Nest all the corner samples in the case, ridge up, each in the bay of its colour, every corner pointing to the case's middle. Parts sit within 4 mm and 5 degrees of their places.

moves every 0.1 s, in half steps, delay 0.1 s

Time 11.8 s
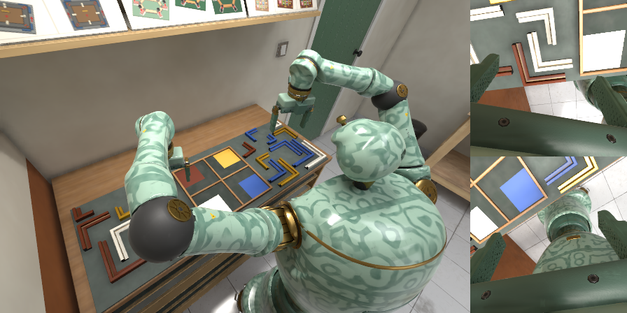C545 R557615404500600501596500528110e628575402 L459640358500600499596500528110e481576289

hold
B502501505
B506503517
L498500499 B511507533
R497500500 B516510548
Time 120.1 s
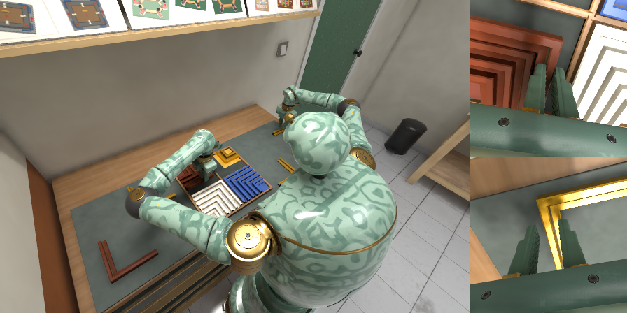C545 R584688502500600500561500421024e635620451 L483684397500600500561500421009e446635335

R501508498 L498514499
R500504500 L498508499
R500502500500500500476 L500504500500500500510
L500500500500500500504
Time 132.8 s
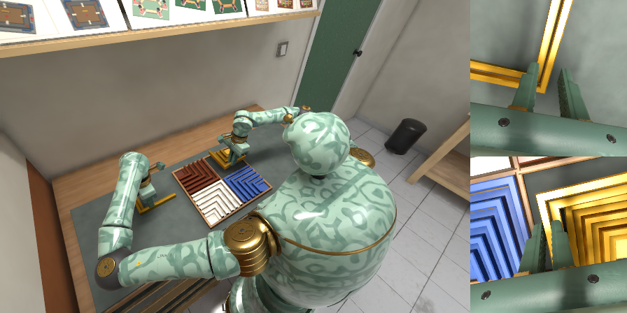C545 R509679416483598487439500579009e586631449 L432683364500600500561500421024e442642294

hold
hold
hold
hold
hold
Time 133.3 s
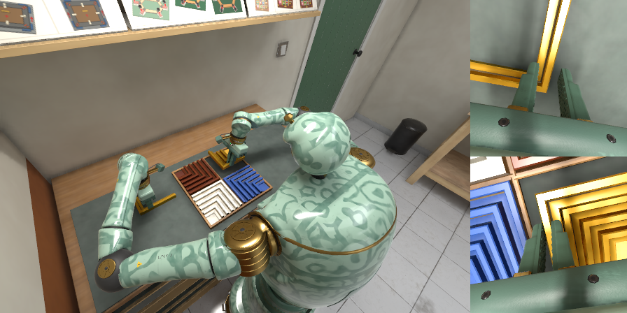C545 R508679416483598487439500579009e586631449 L432683364500600500560500420024e442642294

L503498500
hold
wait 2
R501512498 L503508500
R501524498499500502500 L506518500499498502500
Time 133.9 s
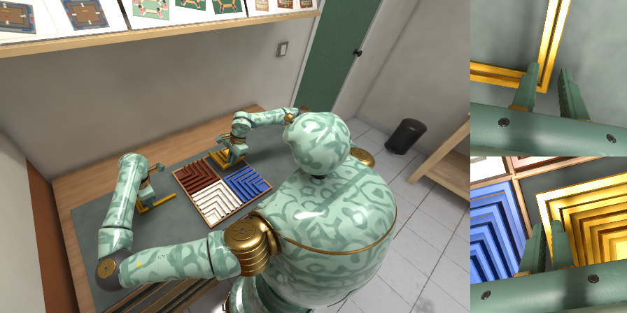C545 R508679416483598487439500579009e586631449 L433683364500600500560500420024e442642294

R501528498 L504520498
R502524501 L503518500
R502518501 L501512498
R502514501 L501510498
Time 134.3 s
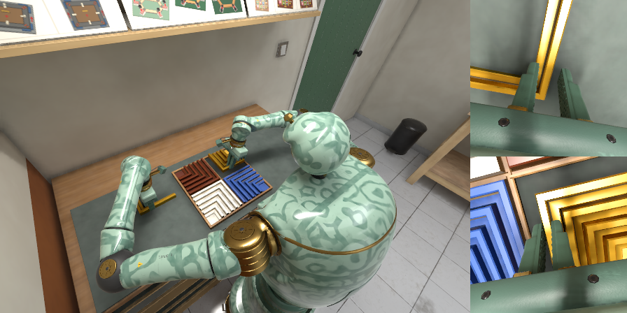C545 R509684416482598487439500579009e587634449 L433687364500600499561500421024e442644294

R502508501 L500504500
R502504501500500500510 L500502500502500501476
R500500500500500500503
L501498498500500500500
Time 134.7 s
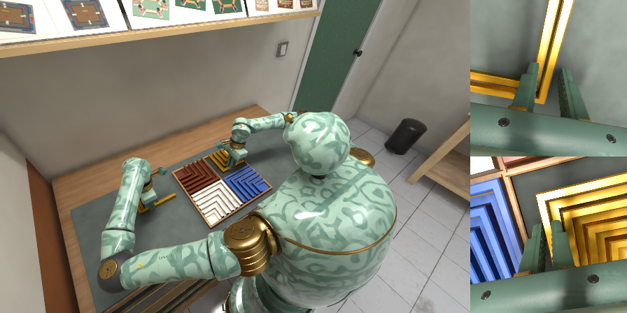C545 R509686417483598487439500579017e587635449 L433688364500600500561500421024e442644293

hold
hold
hold
L500498500
R501488498 L500488500
